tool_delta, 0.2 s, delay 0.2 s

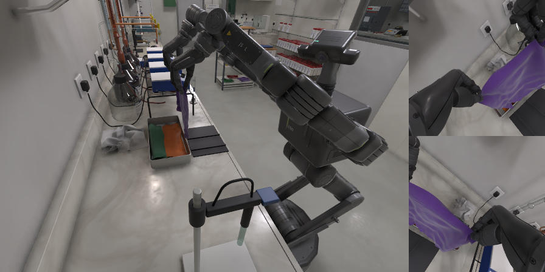R -124 249 838, -1 100 0, -95 -1 -30, 0, tips 14 37 125, 21 51 126, 4 48 126, -13 47 122, -28 49 110. L -68 249 637, -5 100 0, 100 5 3, 0, tips 16 -40 126, 21 -54 127, 4 -49 126, -13 -48 122, -28 -49 110. Base. Camera 547, 1 57 82, 100 -2 0

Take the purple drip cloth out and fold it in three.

R500500500500500500501t502516495i499490496m501496498r500500500l500501500 L500500500t500483494i500511496m500505497r500500500l500500500 B500500500
